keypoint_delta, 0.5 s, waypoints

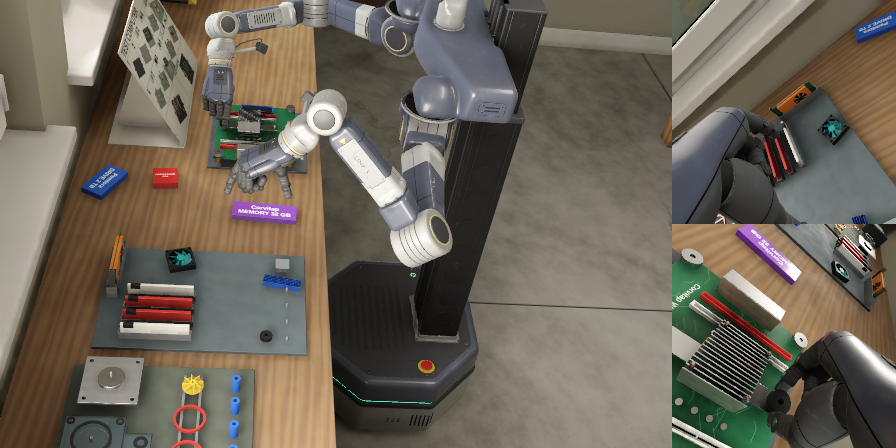R -149 1236 1763, 0 100 0, 6 0 -100, 8, tips 12 30 124, 17 60 125, 7 45 63, -10 43 56, -22 42 51. L -37 1042 1258, -1 100 -1, 100 1 4, 72, tips 15 13 123, 15 -106 123, 6 -43 74, -10 -40 66, -21 -39 59. Base. Camera 1293, 7 66 75, 99 -11 0

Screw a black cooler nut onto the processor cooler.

R500500499502499493499499509t514538482i506466482m500499500r500500500l500500500 L500500500505500500496500500t500500500i500499500m500500500r500500500l501500499 B500500500
